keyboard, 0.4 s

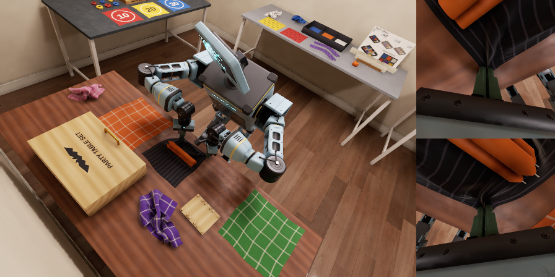R 37 991 808, 0 100 0, -100 0 -7, 2. L 187 991 700, -1 100 0, -9 0 100, 2. Base. Camera 1005, 15 76 63, 98 -19 0

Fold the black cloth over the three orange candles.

R> a3 r19 w3 x2 L> a7 r18 s5 l1 x2
